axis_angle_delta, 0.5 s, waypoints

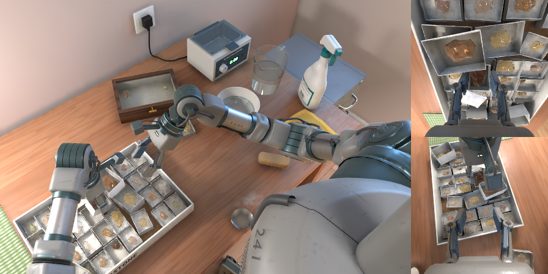R 485 -11 894, 16 62 -77, 97 -23 1, 56. L 521 126 811, -1 0 -100, -100 5 1, 42. Base. Camera 66 209 1656, 39 -43 -81, -71 -71 3

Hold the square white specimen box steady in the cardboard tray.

right position: 0.0 0.0 0.0
left position: -0.2 1.3 0.2; rotation: -1.00 0.05 0.00 12.1; gripper: 4.0
